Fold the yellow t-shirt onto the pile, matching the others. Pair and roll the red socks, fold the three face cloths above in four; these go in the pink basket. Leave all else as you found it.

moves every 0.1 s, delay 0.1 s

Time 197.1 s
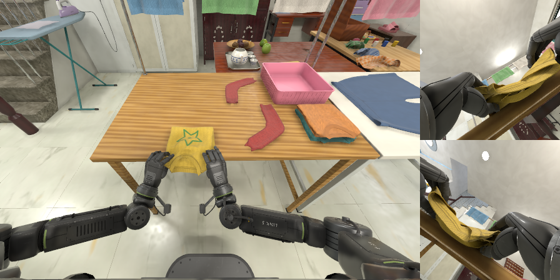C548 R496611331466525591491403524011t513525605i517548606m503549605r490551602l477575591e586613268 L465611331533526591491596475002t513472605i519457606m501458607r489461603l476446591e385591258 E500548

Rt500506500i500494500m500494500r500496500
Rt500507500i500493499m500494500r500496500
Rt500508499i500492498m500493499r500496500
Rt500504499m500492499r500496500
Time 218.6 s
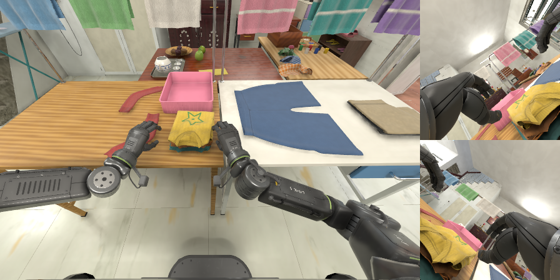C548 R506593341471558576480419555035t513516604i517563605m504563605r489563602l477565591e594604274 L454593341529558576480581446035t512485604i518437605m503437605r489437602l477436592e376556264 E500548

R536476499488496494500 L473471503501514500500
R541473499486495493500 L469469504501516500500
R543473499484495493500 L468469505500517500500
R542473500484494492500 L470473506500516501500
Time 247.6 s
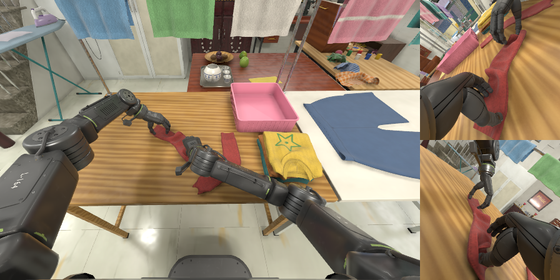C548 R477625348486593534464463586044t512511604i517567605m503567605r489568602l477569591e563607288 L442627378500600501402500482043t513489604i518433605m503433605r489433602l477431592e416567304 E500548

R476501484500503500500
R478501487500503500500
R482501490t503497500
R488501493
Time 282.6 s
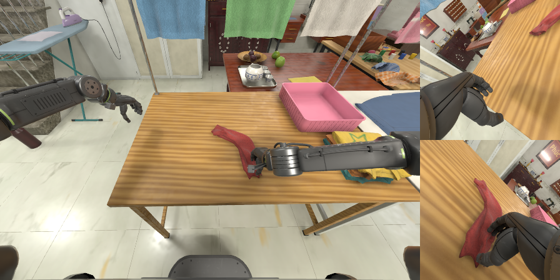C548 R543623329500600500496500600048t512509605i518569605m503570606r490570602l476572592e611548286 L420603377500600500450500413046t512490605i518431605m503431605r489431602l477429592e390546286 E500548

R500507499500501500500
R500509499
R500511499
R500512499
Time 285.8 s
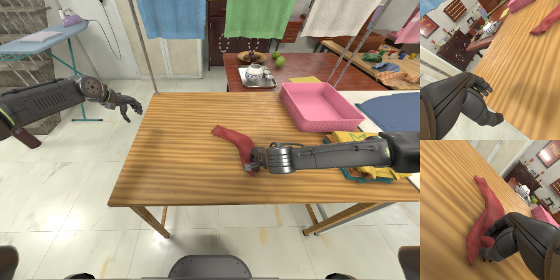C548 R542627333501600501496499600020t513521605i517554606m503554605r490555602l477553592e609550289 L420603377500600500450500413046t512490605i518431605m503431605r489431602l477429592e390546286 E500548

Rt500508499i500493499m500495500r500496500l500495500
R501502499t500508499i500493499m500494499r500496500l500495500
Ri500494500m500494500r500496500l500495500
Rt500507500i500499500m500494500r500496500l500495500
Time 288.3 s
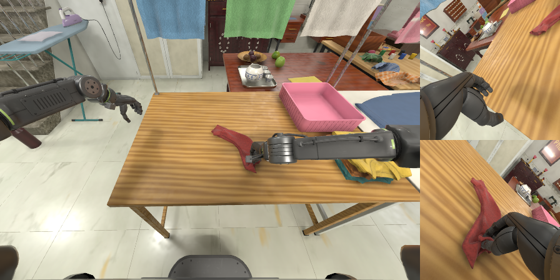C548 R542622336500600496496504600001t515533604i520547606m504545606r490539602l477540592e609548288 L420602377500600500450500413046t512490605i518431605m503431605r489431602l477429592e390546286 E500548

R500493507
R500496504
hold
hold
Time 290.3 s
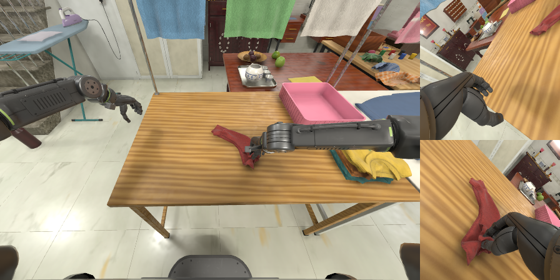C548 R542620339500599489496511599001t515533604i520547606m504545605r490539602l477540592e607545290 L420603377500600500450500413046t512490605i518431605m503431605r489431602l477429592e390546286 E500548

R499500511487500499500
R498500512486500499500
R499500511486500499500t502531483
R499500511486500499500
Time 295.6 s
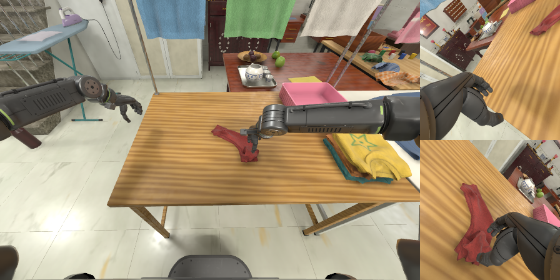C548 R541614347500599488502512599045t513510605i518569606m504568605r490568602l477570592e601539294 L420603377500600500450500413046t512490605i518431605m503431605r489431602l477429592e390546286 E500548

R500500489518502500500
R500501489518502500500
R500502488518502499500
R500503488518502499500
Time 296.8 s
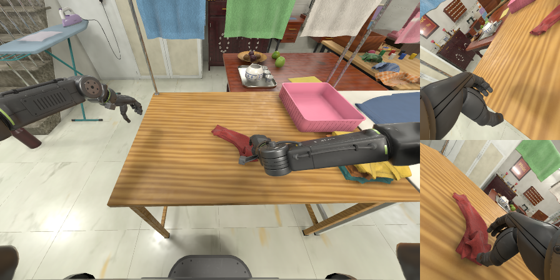C548 R541616342501597526507474596045t513510605i518569606m504568605r490568602l477570592e606547291 L420603377500600500450500413046t512490605i518431605m503431605r489431602l477429592e390546286 E500548

hold
R500501496501499500500
R499503492502498500500
R499506488504496500500
R498509487505495500500
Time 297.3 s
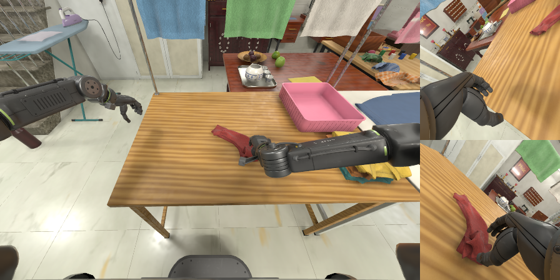C548 R540616341501596527506473596045t513510605i518569606m504568605r490568602l477570592e606547291 L420603377500600500450500413046t512490605i518431605m503431605r489431602l477429592e390546286 E500548

R499512489505494500500
R499514492504495500500
R500515496503497500500
R500516498503499500500
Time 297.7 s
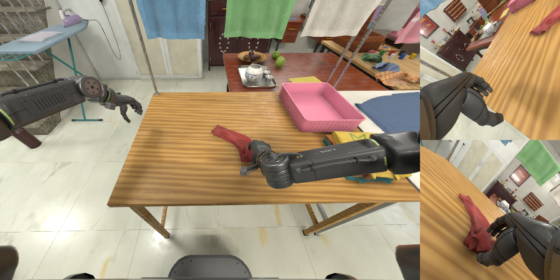C548 R540619338500595531501469595045t513510605i518569606m504568605r490568602l477570592e607551290 L420603377500600500450500413046t512490605i518431605m503431605r489431602l477429592e390546286 E500548

R500515500e498516501
R500513501e498517500
hold
hold
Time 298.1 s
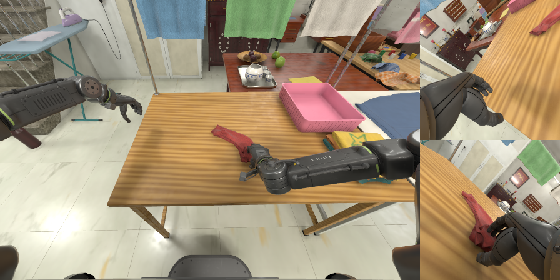C548 R540624338500594534500466594045t513510605i518569606m504568605r490568602l477570592e607555290 L420603377500600500450500413046t512490605i518431605m503431605r489431602l477429592e390546286 E500548

hold
hold
hold
R501502501502500500500t500505500i500495500m500495500r500495500l500496500
R501504502505499499500
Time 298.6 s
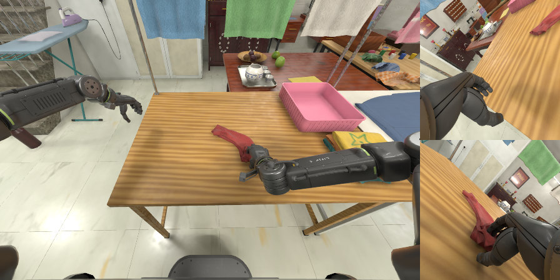C548 R540625338500594534500466594045t513510605i518568606m504568605r490568602l477570592e607557290 L420602377500600500450500413046t512490605i518431605m503431605r489431602l477429592e390546286 E500548

R501504503506499499500t500505500i500495500m500495500r500495500l500496500
R500504503507499500500t500504500i500494500m500495500r500495500l500496500e498513499
R500504504508500500500t500504500i500494500m500495500r500495500l500496500e500515498
R501504504508500500500t500503500i500493499m499495500r500495500l500496500e501517496
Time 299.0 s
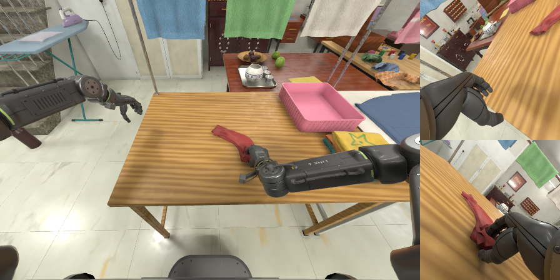C548 R540625340500592539499461592031t513517604i518561606m504561605r490561602l477564592e607558291 L420603377500600501450500413046t512490605i518431605m503431605r489431602l477429592e390546286 E500548

R501504504508500500500t500503500i500493499m499495500r500495500l500496500e501519495
R501504503508500500500t500502501i500494500m500495500r500495500l500495500e501518495
R501504502508500500500t500502501m500495500r500495500l500495500e501517495
R501503502508500500500t500501501i500496500m500495500r500495500l500495500e500517495
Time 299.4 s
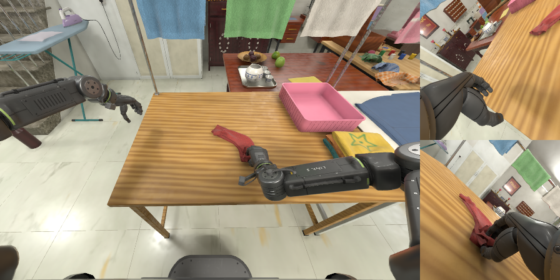C548 R540626341500589546499454589018t513524604i518554605m503555605r490555602l477559592e607563289 L420603377500600500450500413046t512490605i518431605m503431605r489431602l477429592e390546286 E500548

R501503502508500500500t500502501i500494500m500495500r500495500l500494500
R501503502508500500500t499502501i500494500m500495500r500495500l500494500e500516495
R501503502508500500500t499503501i500494500m500495500r500495500l500494500
R501503501508500500500t499503500i500493499m500495500r500495500l501494500e500516494
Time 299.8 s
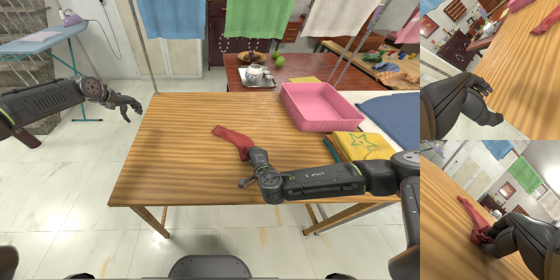C548 R540626342500585553499447585007t513529604i518548606m503549605r490549602l476552592e608568287 L420603377500600500450500413046t512490605i518431605m503431605r489431602l477429592e390546286 E500548

R501503501508500500500t500504500i500493499m500494500r500495500l501494500
R500503501508500500500t500505500i500493499m500494500r500494500l500494500e499517494
R501504501508500500500t499500500i500492498m500493499r500494500l500494500
R501504501507500500500t500501500i499495499r500494499l500494500e498516494
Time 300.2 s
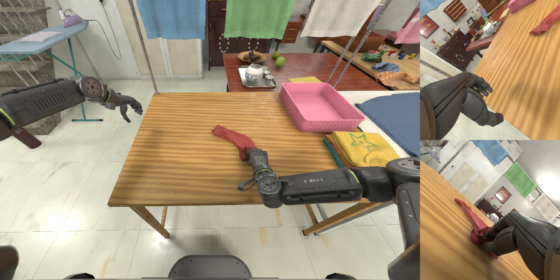C548 R540626342499580560499440580002t513531605i518546607m503545607r489543603l477544592e608572286 L420603377500600501450500413046t512490605i518431605m503431605r489431602l477429592e390546287 E500548

R501505501505500500500t501515495i498489496m501493497e499512495
Rt503527489i498483493m501491495
Rt504535482i498478490m502488493
hold
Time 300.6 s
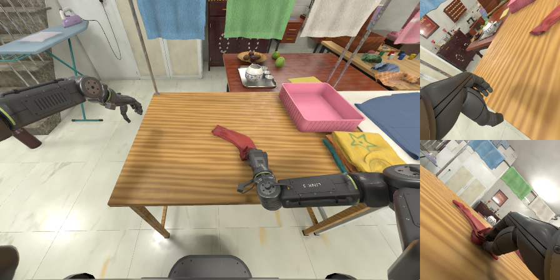C548 R540627343499577564499436577000t512532605i516545606m502544607r489540602l477540592e608575284 L420603377500600500450500413046t512490605i518431605m503431605r489431602l477429592e390546287 E500548

Rt505534481i499477489
hold
hold
hold
hold
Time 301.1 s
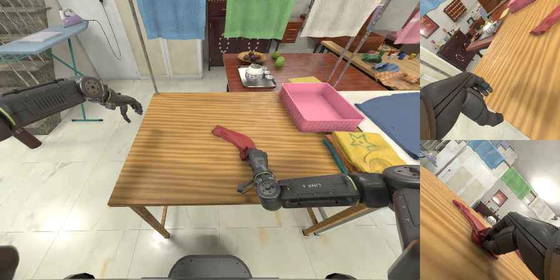C548 R540627343499576565499435576000t513533605i518546607m501544607r489540602l477539592e608576284 L420603377500600501450500413046t512490605i518431605m503431605r489431602l477429592e390546287 E500548

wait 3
R501501501497501500500
R501498502494501500500e503499498
R501494504490501500500
R501491505486500500500
R501488505484500500500
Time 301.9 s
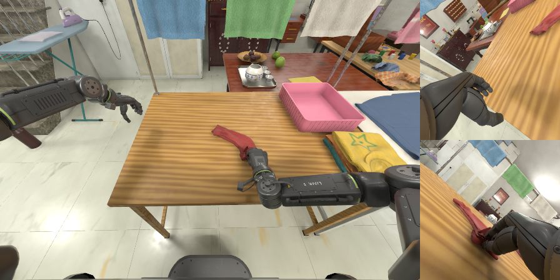C548 R540626343500579561500439579000t513532605i518546607m501544607r489540602l477539592e608575283 L420603377500600500450500413046t512490605i518431605m503431605r489431602l477429592e390546286 E500548

R500489504483500500500
R500490504483499500500
R500491505482499500500
R500492506482499500500
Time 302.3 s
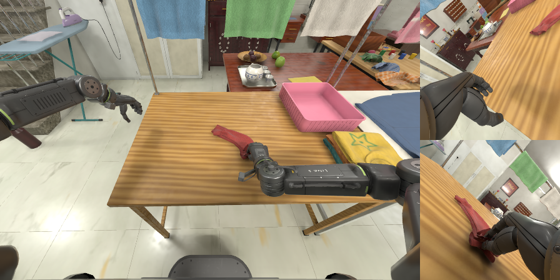C548 R540624344500589546500454589000t513532605i518546607m501543606r489539602l477539592e609570284 L420602377500600500450500413046t512490605i518431605m503431605r489431602l477429592e390546286 E500548

R500493506482499500500
R500493507482499500500e496479510
R500494507482499499500
R500494507482499499500
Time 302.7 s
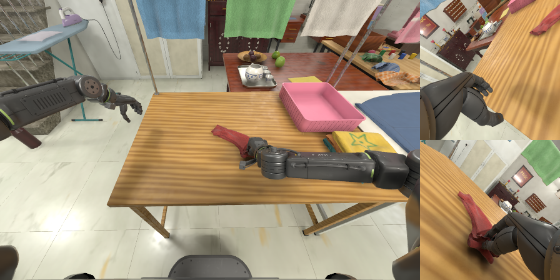C548 R540622346500596528498472596000t513532605i518545606m501543606r489539602l477539592e609565286 L420602377500600500450500413046t512490605i518431605m503431605r489431602l477429592e390546286 E500548

R499495507482498500500
R499496507482498500500
R500496507483499500500
R500497507483499500500
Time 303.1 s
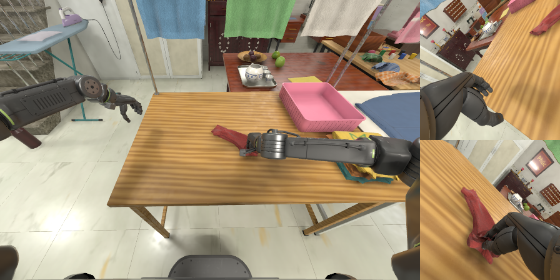C548 R540621347500600509497491600000t513532605i518545606m501543606r489539602l477539592e608559289 L420603377500600500450500413046t512490605i518431605m503431605r489431602l477429592e390546286 E500548

R499498507483499499500
R500499508482498499500
R500499508482498499500
R500499508482498499500e483491515
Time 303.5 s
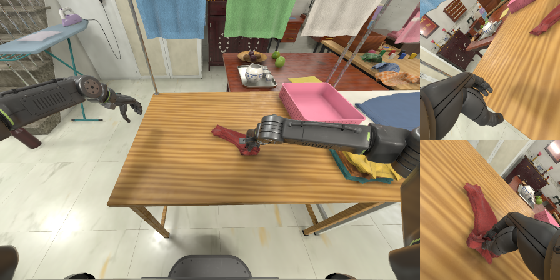C548 R540620349501600491496509599000t513532605i518545606m501542606r489538602l477539592e604556292 L420602377500600500450500413046t512490605i518431605m503431605r489431602l477429592e390546286 E500548

R499499507483498500500
R499498506485499500500
R499499505488499500500
hold
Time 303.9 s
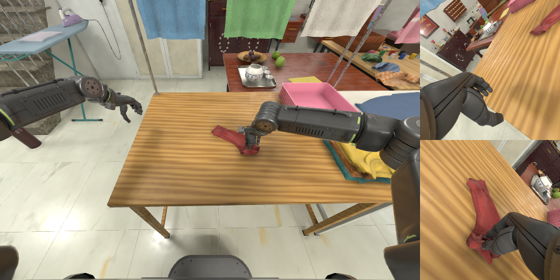C548 R540621351502596472494528596000t513532605i518545606m501542606r489538602l477539592e600554296 L420603377500600500450500413046t512490605i518431605m503431605r489431602l477429592e390546286 E500548

hold
hold
hold
hold
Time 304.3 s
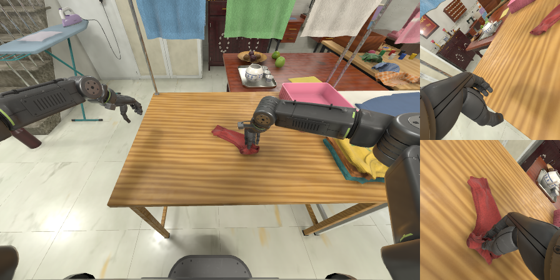C548 R539620352502594466493534594000t513532605i518545606m501542606r489538602l477539592e598554298 L420603377500600500450500413046t512490605i518431605m503431605r489431602l477429592e390546286 E500548

R501500501497500499500
R500500503494499499500
R500500506490499499500
R499500508486498499500e477497515
R499501509484498499500e473494517
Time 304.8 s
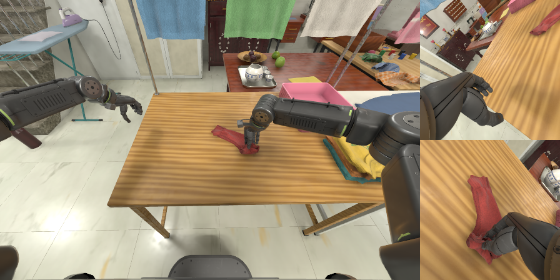C548 R539620353504592461493539592000t513532605i518545606m501542606r489538602l477539592e596554299 L420603377500600500450500413046t512490605i518431605m503431605r489431602l477429592e390546286 E500548

R500501510483498498500e468491519
R499500510483498498500e465492519
R499500510482498498500e461495518
R499501510482498498500e457499518
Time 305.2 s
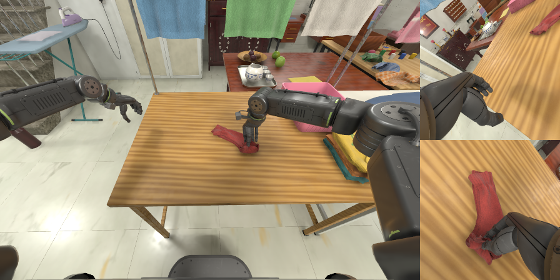C548 R539620355506584446492555583000t513532605i518545606m501542606r489538602l477539592e587552304 L420602377500600500450500413046t512490605i518431605m503431605r489431602l477429592e390546286 E500548

R499503509482498498500e453502516
R499506508482497498500e445503516
R499506506483497498500e435500515 Le502502502
R499506505486498498500e435499512
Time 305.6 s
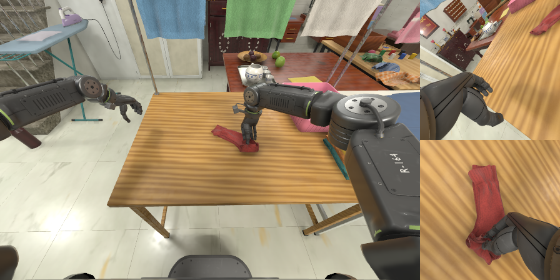C548 R539621358509571430492570571000t513532605i518544606m501542606r489538602l477539592e574552309 L420603377500600500450500413046t512490605i518431605m503431605r489431602l477429592e390546286 E500548

R499500506492499499500
R499496506e460500503 Le502502501
hold
hold
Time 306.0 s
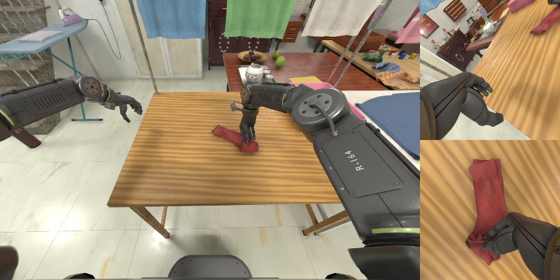C548 R539622359511561422492579561000t513532605i518544606m501542606r489538602l477539592e558551312 L420603377500600500450500413046t512490605i518431605m503431605r489431602l477429592e390546285 E500548

hold
hold
hold
hold
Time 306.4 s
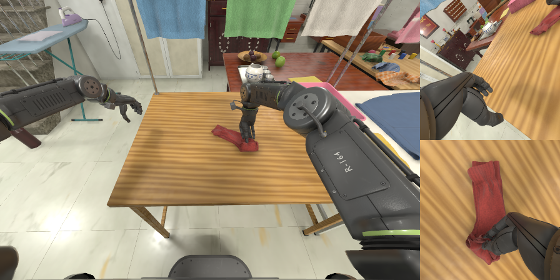C548 R539622360511561422492579561000t513532605i518544606m501542606r489538602l477539592e555550312 L420602377500600500450500413046t512490605i518431605m503431605r489431602l477429592e390546286 E500548

hold
hold
R501499497
R501499496
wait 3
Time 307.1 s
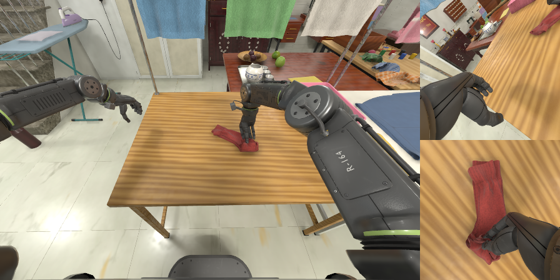C548 R539622360511561422492579561000t513532605i518544606m501542606r489538602l477539592e555549312 L420602377500600500450500413046t512490605i518431605m503431605r489431602l477429592e390546286 E500548

hold
R500500500501499500500
R500500501502498501500
R499501503504497501500
R499501504506497501500e505501500
R499500506507497501500e505501500
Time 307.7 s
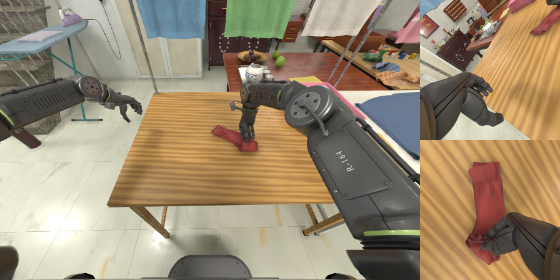C548 R538622360512563423490578562000t513532605i518544606m501542606r489538602l477539592e555549312 L420602377500600500450500413046t512490605i518431605m503431605r489431602l477429592e390546286 E500548

R499500507507496502500e505503500
R499501507507496502500e504502499
R499501506507496502500e504501500
R499501505506496501500e503503500
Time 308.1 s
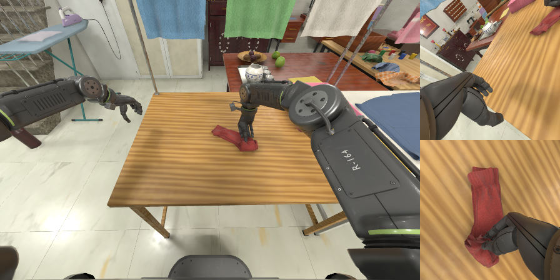C548 R538623363514568428487573567000t513532605i518544606m501542606r489538602l477539592e557549312 L420603377500600500450500413046t512490605i518431605m503431605r489431602l477429592e390546286 E500548

R499500504505497501500e503504500
hold
hold
hold
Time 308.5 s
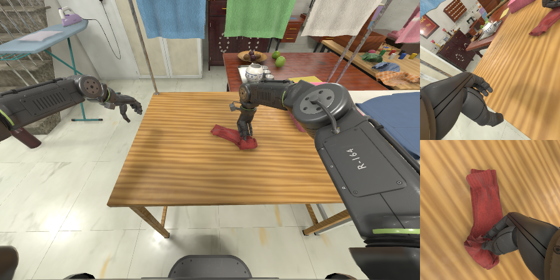C548 R537623365516572433483569570000t513532605i518544606m501542606r489538602l477539592e559548312 L420602377500600500450500413046t512490605i518431605m503431605r489431602l477429592e390546286 E500548

R501500499501500500500
hold
hold
hold
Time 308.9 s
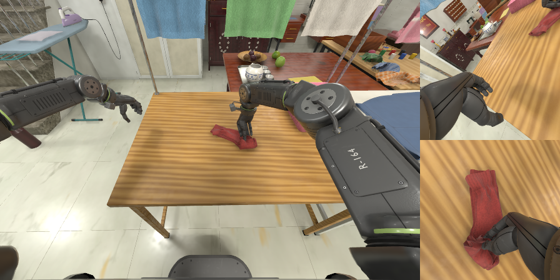C548 R537623365516573434483568571000t513532605i518544606m501542606r489538602l477539592e559548312 L420602377500600500450500413046t512490605i518431605m503431605r489431602l477429592e390546286 E500548

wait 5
R500498500501500501500
R500496501503500501500t503527487i498484493m503494497r499504501l499504500
R500495503504500501500t501505497i500504500m501508500r499515502l497515502
R499495503505500501500t500484500i499517500m500520500r500525501l498525501e507500499
R499495504505500502500t499477500i499521500m500521500r499525500l501524500
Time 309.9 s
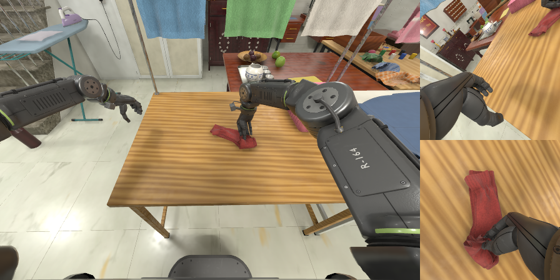C548 R537623366515574435483567572000t513533605i519545606m503544606r488543603l475544593e560547312 L420602377500600500450500413046t512490605i518431605m503431605r489431602l477429592e390546286 E500548

R499495503505500502500t499475500i499517499m501516499r501513499
R500495504505500502500t500488500i500511499m502513499r501508499
R500494504506500501500i500505499m501509499l501504499e507498499
R499495503506499501500m500504500e508500499
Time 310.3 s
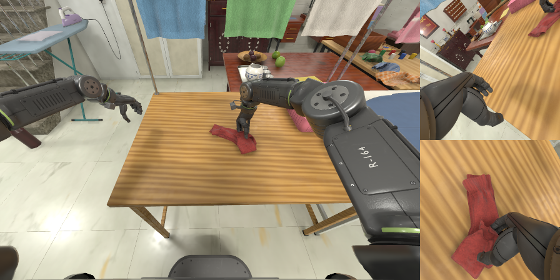C548 R536621368514578439482563576043t512510604i517566606m503566605r489566603l476567593e562547312 L420602377500600500450500413046t512490605i518431605m503431605r489431602l477429592e390546286 E500548

R500494503505499501500t500501500m500499500e508501498
R499495503505499502500e507502499
R500495503505499502500m500498500e506500499
R500495503505499501500e505500499
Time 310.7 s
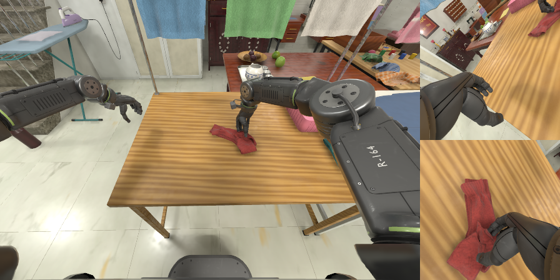C548 R536620369514582444480558579046t513510605i518568605m504569605r489569602l477570592e565546311 L420603377500600500450500413046t512490605i518431605m503431605r489431602l477429592e390546286 E500548

R500495502505499501500
R500496502
R500497500
hold
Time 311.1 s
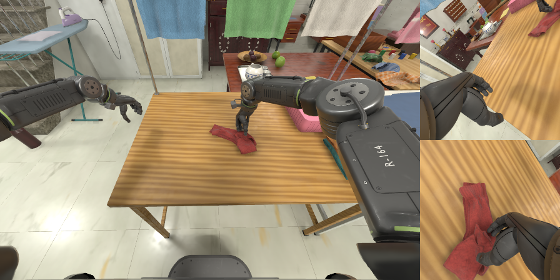C548 R536619371513584448479554582045t513511605i518568605m504568605r489569602l477570592e567545311 L420603377500600500450500413046t512490605i518431605m503431605r489431602l477429592e390546286 E500548

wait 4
R501499499
R501499500
hold
hold
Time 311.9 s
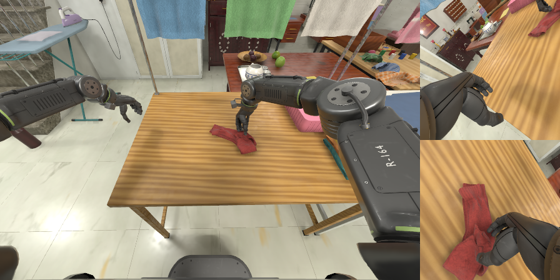C548 R536619371513585448479553582045t513511605i518568605m504568605r489569602l477570592e567545311 L420603377500600500450500413046t512490605i518431605m503431605r489431602l477429592e390546286 E500548

hold
hold
R501497498503500501500
R501493497506500502500
R502488497511500503500e524488493
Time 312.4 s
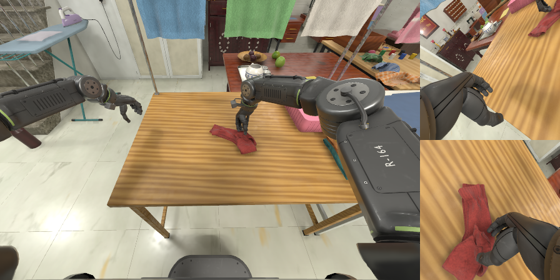C548 R536619371513585449479553582045t513511605i518568605m504568605r489569602l477570592e568545311 L420603377500600500450500413046t512490605i518431605m503431605r489431602l477429592e390546286 E500548

R502485496514501503500e529485490
R502485495517501504500
R501486495518500505500
R501489494518500505500e530491487
